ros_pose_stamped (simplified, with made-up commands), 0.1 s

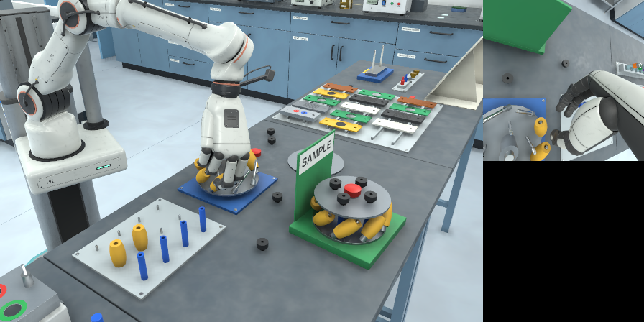R 627 292 110, -46 -8 -88, 87 -26 -42, 38, tips 21 37 177, 34 96 178, 9 96 178, -14 57 93, -31 55 84. Camera 1399 -117 616, -75 45 -48, 53 85 -2
pose: {position: {x: 0.6273, y: 0.2920, z: 0.1095}, orientation: {x: -0.764, y: -0.599, z: 0.213, w: 0.111}}
gripper: {position: 0.0382}
thumb: {thumb_x: 0.0212, thumb_y: 0.0366, thumb_z: 0.1768}
index: {index_x: 0.0341, index_y: 0.0961, index_z: 0.1778}
middle: {middle_x: 0.0088, middle_y: 0.0963, middle_z: 0.1777}
ring: {ring_x: -0.0139, ring_y: 0.0572, ring_z: 0.0935}
little: {little_x: -0.0306, little_y: 0.0555, little_z: 0.0843}

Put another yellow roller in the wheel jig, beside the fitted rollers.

pose: {position: {x: 0.6315, y: 0.2668, z: 0.1147}, orientation: {x: -0.717, y: -0.650, z: 0.199, w: 0.153}}
thumb: {thumb_x: 0.0212, thumb_y: 0.0368, thumb_z: 0.1768}
index: {index_x: 0.0342, index_y: 0.0962, index_z: 0.1778}
middle: {middle_x: 0.0088, middle_y: 0.0964, middle_z: 0.1777}
ring: {ring_x: -0.0140, ring_y: 0.0572, ring_z: 0.0933}
little: {little_x: -0.0301, little_y: 0.0563, little_z: 0.0837}
